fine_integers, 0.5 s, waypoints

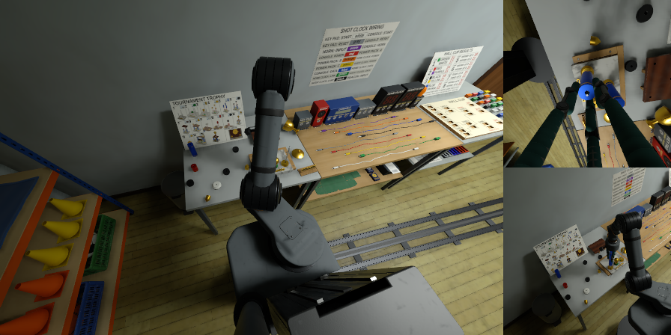R 508 -78 931, 0 0 -100, 89 46 0, 32. Base. Head -17 56. Camera 8 148 1613, 53 -16 -83, -29 -96 0
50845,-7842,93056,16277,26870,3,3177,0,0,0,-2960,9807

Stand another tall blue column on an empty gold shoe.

50852,-7856,89822,16216,26802,40,4494,0,0,-2,-2966,9807
